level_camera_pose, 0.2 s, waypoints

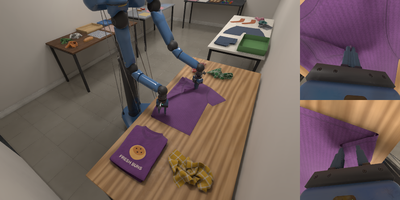R 66 954 871, 0 100 -1, -99 0 11, 38. L 420 962 1187, 0 100 0, 44 0 -90, 3. Base. Camera 1798, -3 68 73, 100 4 0
R517738468500600499401500511038 L605740547500600500544500410003 B500500500

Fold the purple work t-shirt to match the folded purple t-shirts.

R516742469500600499400500505038 L605741547500600500544500410000
